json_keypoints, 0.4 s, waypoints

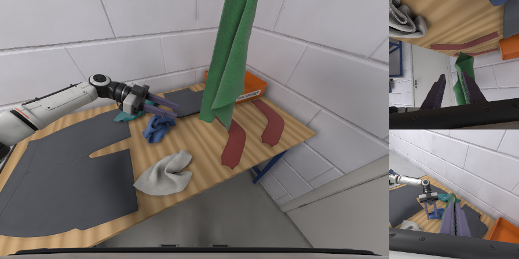R 564 -119 1338, 42 75 -51, 88 -48 0, 4. L 539 78 998, -6 -92 -38, 100 -6 0, 44. Base. Head 0 48. Camera 149 0 1325, 67 0 -74, 0 -100 0
{"right": {"points": [514.3, -209.5, 1398.9, 554.0, -113.2, 1338.1, 574.7, -124.7, 1338.2]}, "left": {"points": [546.1, 188.7, 1043.7, 571.5, 76.0, 998.0, 507.4, 79.8, 998.0]}, "base": [0.0, 0.0, 0.000], "head": [0.001, 0.838]}

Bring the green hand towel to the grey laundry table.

{"right": {"points": [514.5, -209.8, 1398.9, 555.6, -114.2, 1338.2, 573.1, -123.8, 1338.2]}, "left": {"points": [575.3, 116.9, 1014.6, 590.6, -2.9, 985.5, 527.1, 6.3, 985.2]}}
